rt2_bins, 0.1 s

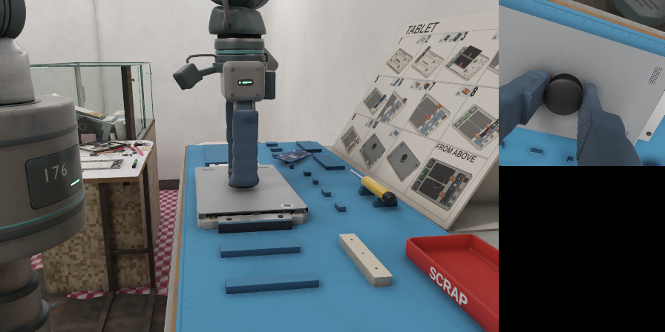R 542 -113 49, 0 0 -100, -35 94 0, 35. Base. Camera 675 -642 203, -21 94 -26, 98 22 0

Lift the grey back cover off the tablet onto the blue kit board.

0 126 132 133 128 128 128 254 128 128 128
